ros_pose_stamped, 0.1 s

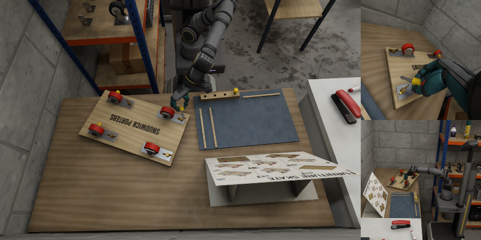R 539 -67 127, 20 3 -98, 32 -95 4, 15, tips 13 24 104, 20 52 105, 5 50 105. Base. Camera 973 -34 890, -44 -4 -90, 1 100 -5
pose: {position: {x: 0.5394, y: -0.0670, z: 0.1268}, orientation: {x: 0.982, y: 0.163, z: 0.099, w: 0.002}}
gripper: {position: 0.0148}
thumb: {thumb_x: 0.0125, thumb_y: 0.0235, thumb_z: 0.1043}
index: {index_x: 0.0198, index_y: 0.0518, index_z: 0.1053}
middle: {middle_x: 0.0048, middle_y: 0.0501, middle_z: 0.1052}
base: {forward: 0.0000, left: 0.0000, turn_left: 0.000}

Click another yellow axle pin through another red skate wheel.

pose: {position: {x: 0.5751, y: -0.1194, z: 0.1232}, orientation: {x: 0.966, y: -0.023, z: 0.257, w: 0.024}}
gripper: {position: 0.0000}
thumb: {thumb_x: 0.0130, thumb_y: 0.0295, thumb_z: 0.1031}
index: {index_x: 0.0191, index_y: 0.0480, index_z: 0.1042}
middle: {middle_x: 0.0055, middle_y: 0.0468, middle_z: 0.1040}
base: {forward: 0.0002, left: -0.0001, turn_left: 0.000}
